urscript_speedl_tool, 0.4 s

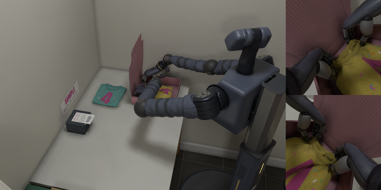R 38 1234 1619, -14 98 -12, -98 -15 -8, 17, tips 17 31 124, 21 63 126, 4 63 125, -13 65 122, -29 66 110. L 4 1235 1500, 1 99 15, 80 9 -60, 16, tips 15 -32 124, 21 -62 126, 3 -64 125, -13 -64 122, -29 -66 110. Base. Camera 1264, 0 63 77, 100 0 0

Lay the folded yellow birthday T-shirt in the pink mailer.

speedl(in_tool([0.000, 0.000, 0.000, 0.00, 0.00, 0.00]), a=5) # right
rq_move(157) # right
set_thumb([-0.002, -0.009, -0.001]) # right
set_index([0.000, 0.001, -0.002]) # right
set_middle([0.000, 0.001, -0.001]) # right
set_ring([0.000, 0.007, -0.002]) # right
set_little([0.002, 0.006, -0.002]) # right
speedl(in_tool([0.000, 0.000, 0.000, 0.00, 0.00, 0.00]), a=5) # left
rq_move(152) # left
set_thumb([0.001, 0.013, -0.001]) # left
set_index([0.000, -0.003, -0.001]) # left
set_middle([0.002, -0.008, 0.001]) # left
set_ring([0.000, -0.007, -0.003]) # left
set_little([0.002, -0.006, -0.002]) # left
set_base([0.000, 0.000, 0.000])
